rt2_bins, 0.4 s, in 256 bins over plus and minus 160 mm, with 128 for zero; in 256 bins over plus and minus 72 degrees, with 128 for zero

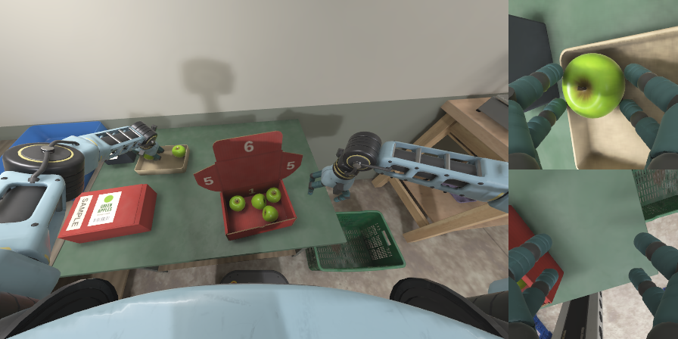R 394 -236 134, 8 2 -100, -28 -96 -4, 70, tips 18 -43 131, 19 43 131, -19 43 131, -19 -43 131. L 639 485 45, 33 45 -83, -6 -87 -49, 51, tips 19 34 131, 19 -34 131, -19 -34 131, -19 34 131. Base. Head 0 55. Camera 127 0 641, 57 0 -82, 0 -100 0

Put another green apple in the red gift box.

0 128 128 128 128 128 128 94 128 128 128 128 128 128 128 128 128 128 128 128 128 128 128 128 128 128 151 128 124 128 128 132 128 128 132 128 128 124 128 128 128 128 128 128
